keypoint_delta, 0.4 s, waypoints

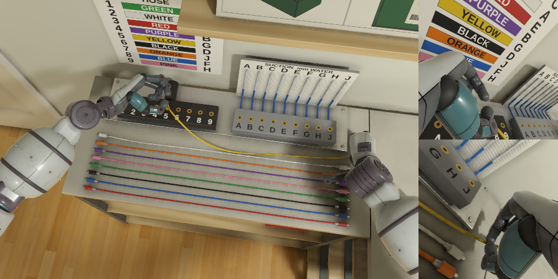R 462 1062 334, 38 93 1, 13 -6 99, 0, tips 23 48 134, 27 68 136, 8 55 81. L -127 963 483, 90 41 -14, -15 -1 -99, 3, tips 24 -42 133, 26 -75 135, 8 -54 93. Base. Camera 1094, -1 94 35, 100 1 0

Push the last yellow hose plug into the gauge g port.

R506480500483505498484505507t501504498i501496498m500500505 L499500500501501505500501496t500500500i500500500m500500500 B500500500
